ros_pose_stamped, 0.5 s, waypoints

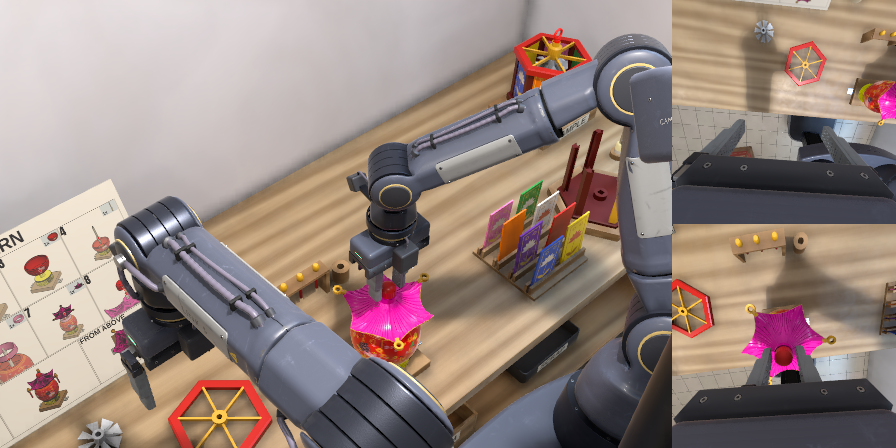R 405 -22 200, 1 0 -100, -6 -100 0, 34. L 377 321 341, 0 0 -100, 0 -100 0, 110. Base. Camera -161 541 1160, 53 -44 -72, -64 -77 -1
right_pose: {position: {x: 0.4047, y: -0.0215, z: 0.2001}, orientation: {x: -1.000, y: 0.031, z: -0.005, w: 0.000}}
right_gripper: {position: 0.0341}
left_pose: {position: {x: 0.3769, y: 0.3215, z: 0.3407}, orientation: {x: 1.000, y: 0.000, z: -0.001, w: 0.000}}
left_gripper: {position: 0.1100}
base: {forward: 0.0000, left: 0.0000, turn_left: 0.000}

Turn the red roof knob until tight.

right_pose: {position: {x: 0.4048, y: -0.0217, z: 0.1996}, orientation: {x: -0.863, y: -0.505, z: -0.003, w: 0.003}}
left_pose: {position: {x: 0.3769, y: 0.3213, z: 0.3407}, orientation: {x: 1.000, y: 0.000, z: -0.001, w: 0.000}}
